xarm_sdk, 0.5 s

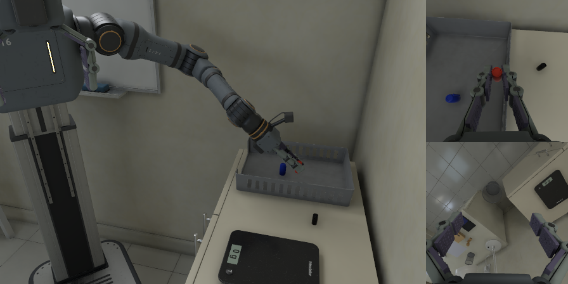R 599 9 472, 0 0 -100, 0 100 0, 106. L 496 617 112, 47 58 -67, 78 -62 0, 16. Camera 1106 -16 637, -77 44 -47, 50 87 -1
right.set_servo_cartesian([598.7, 9.2, 471.6, -179.9, -0.2, -179.9])
right.set_gripper_position(849)
left.set_servo_cartesian([496.3, 617.5, 111.7, 179.8, -48.0, 51.5])
left.set_gripper_position(126)

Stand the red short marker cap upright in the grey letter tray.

right.set_servo_cartesian([598.6, 9.0, 471.8, -179.9, -0.1, -179.9])
right.set_gripper_position(850)
left.set_servo_cartesian([447.3, 701.5, 62.6, 180.2, -48.2, 66.9])
left.set_gripper_position(11)
